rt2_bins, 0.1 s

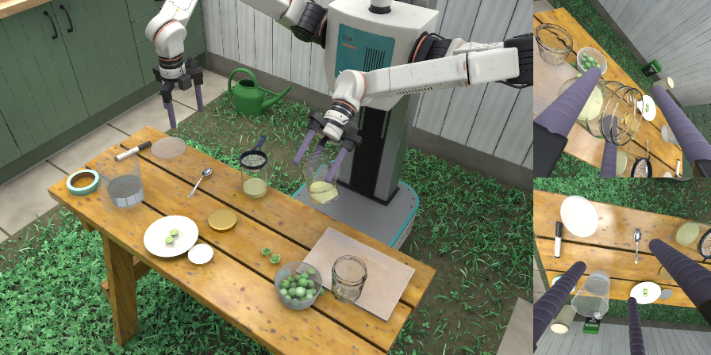R 648 -313 973, 0 1 -100, -83 55 0, 105. L 656 140 988, 86 4 -51, 46 -50 73, 86. Camera 1377 554 1725, -59 -45 -68, -60 80 -1

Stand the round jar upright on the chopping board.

0 128 128 128 128 128 128 25 130 146 130 117 130 130 154
